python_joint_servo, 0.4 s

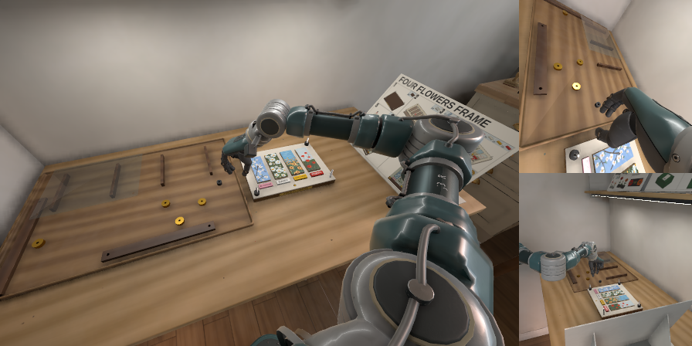R joints 75 78 -80 111 85 -51 2, 508 -274 105, -1 1 -100, 86 51 -1, 29, tips 15 25 124, 24 69 125, 6 69 125, -10 41 66, -22 39 59. Torso joints 638. Base. Head -38 46. Camera 116 -55 560, 55 -42 -72, -61 -79 0
arm.servo_j([1.316, 1.363, -1.391, 1.936, 1.482, -0.886, 0.042])
arm.gripper.move(0.029)
arm.move_thumb(0.015, 0.025, 0.124)
arm.move_index(0.024, 0.069, 0.125)
arm.move_middle(0.006, 0.069, 0.125)
arm.move_ring(-0.010, 0.041, 0.066)
arm.move_little(-0.022, 0.039, 0.059)
torso.move(0.638)
base.move(0.000, 0.000, 0.000)
head.move(-0.662, 0.804)

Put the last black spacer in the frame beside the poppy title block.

arm.servo_j([1.310, 1.151, -1.433, 1.733, 1.457, -0.840, -0.010])
arm.gripper.move(0.030)
arm.move_thumb(0.015, 0.024, 0.124)
arm.move_index(0.023, 0.069, 0.125)
arm.move_ring(-0.010, 0.041, 0.065)
arm.move_little(-0.022, 0.040, 0.059)
